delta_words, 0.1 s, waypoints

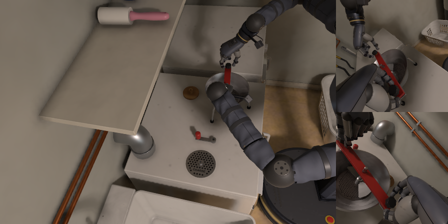R 168 895 879, 1 100 1, -98 1 -17, 18, tips 15 24 124, 15 71 125, 7 44 64, -9 40 58, -22 41 52. L 125 895 657, -1 100 -1, -34 -1 -94, 18, tips 15 -24 124, 15 -70 126, 6 -44 65, -9 -41 58, -22 -40 53. Base. Camera 1915, -11 81 58, 99 13 0

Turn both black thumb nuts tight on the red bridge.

R left 1 up 1 away 1 tipnear 1 ccw 22 open 4t500497500i500501500m500499507r499499503l500498506 L left 1 away 1 ccw 22 open 3t500502500i500498500m500501507r499500505l501501503 B500500500
